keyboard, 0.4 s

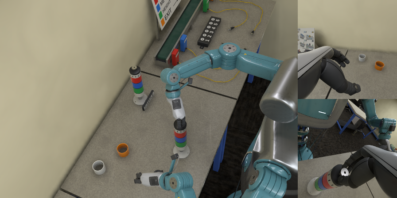R 10 1282 846, 0 100 1, 14 1 -99, 18, tips 15 26 124, 22 60 126, 4 59 125. L -126 1297 612, -9 82 57, 99 0 16, 65, tips 15 -7 124, 21 -87 125, 4 -87 125. Base. Camera 1554, -8 79 61, 100 10 0

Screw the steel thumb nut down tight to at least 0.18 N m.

R> a2 e43 x15 thumb 0 3 -2 index 0 -2 -1 middle 0 -1 0 L> x1
